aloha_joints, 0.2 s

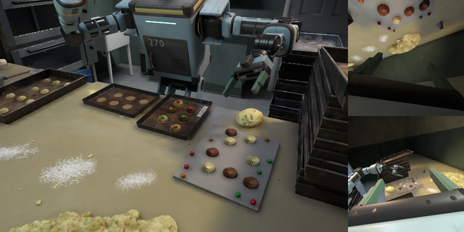R joints 93 35 -27 109 -80 59 -7, 470 -76 513, 28 96 -7, 96 -27 6, 110. L joints 87 91 -67 105 86 -31 -26, 550 504 232, 85 -17 -50, 43 78 45, 110. Torso joints 462. Base. Camera 1246 623 546, -77 -38 -51, -44 90 -1
[1.521, 1.588, -1.165, 1.833, 1.504, -0.541, -0.458, 1.00, 1.628, 0.605, -0.473, 1.910, -1.398, 1.025, -0.119, 1.00, 0.462, 0.000, 0.000, 0.000]

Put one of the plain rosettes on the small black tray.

[1.503, 1.518, -1.158, 1.783, 1.431, -0.586, -0.718, 1.00, 1.627, 0.605, -0.473, 1.910, -1.398, 1.025, -0.120, 1.00, 0.462, 0.000, 0.000, 0.000]
